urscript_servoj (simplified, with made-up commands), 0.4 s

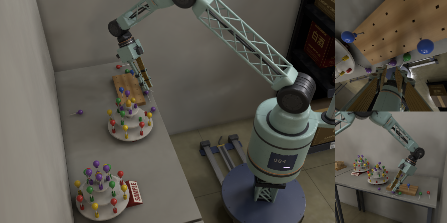R joints 112 53 79 8 79 -12, -209 -709 60, 32 44 -84, -93 29 -21, 30. Torso joints 50. Base. Camera 1372 -430 1397, -72 -7 -69, -11 99 0
servoj([1.9562, 0.9315, 1.3840, 0.1362, 1.3859, -0.2071])
rq_move(212)
set_torso([0.050])
set_base([0.000, 0.000, 0.0000])

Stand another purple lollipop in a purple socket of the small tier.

servoj([1.9557, 0.9453, 1.3884, 0.1355, 1.3664, -0.2087])
